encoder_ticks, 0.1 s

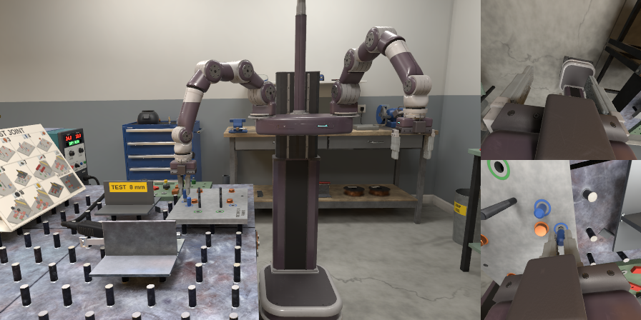R joints 48 55 25 78 0 21 -48, 347 -507 112, 0 0 -100, 0 -100 0, 15. L joints 12 36 21 79 0 44 -12, 510 283 279, 0 0 -100, 0 -100 0, 94. Torso joints 816. Base. Camera 1580 -249 481, -98 -3 -19, -3 100 -2
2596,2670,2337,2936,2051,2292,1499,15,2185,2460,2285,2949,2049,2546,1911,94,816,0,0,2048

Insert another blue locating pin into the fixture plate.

2596,2679,2338,2930,2052,2288,1499,7,2185,2460,2285,2949,2049,2546,1911,94,816,0,0,2048
